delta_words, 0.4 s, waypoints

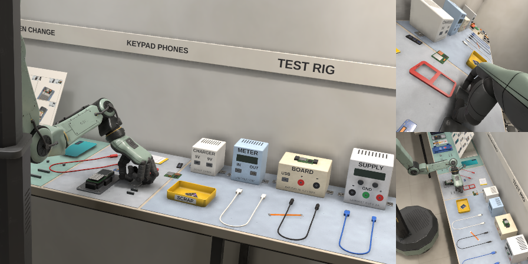R -143 748 1744, 1 100 0, 94 -1 -33, 18, tips 22 30 129, 23 81 130, 8 53 86, -13 49 77. Camera 746, 2 30 95, 100 -7 0

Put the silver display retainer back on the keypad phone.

R left 12 up 32 away 1 close 15t501518493i503483493m500500494r500500495
